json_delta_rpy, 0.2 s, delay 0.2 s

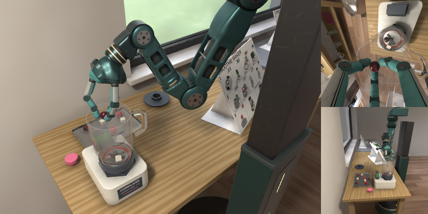R 210 407 306, -19 38 -91, -56 -80 -22, 20, tips 0 -18 153, 16 9 152, -17 10 152. Base. Camera -329 646 742, 62 -51 -59, -65 -76 -2

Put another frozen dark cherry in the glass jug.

{"arm": {"grip": 0.23, "thumb": {"thumb_x": 0.0, "thumb_y": -6.1, "thumb_z": 0.0}, "index": {"index_x": 4.5, "index_y": 2.6, "index_z": 0.0}, "middle": {"middle_x": -4.5, "middle_y": 2.6, "middle_z": 0.0}}}
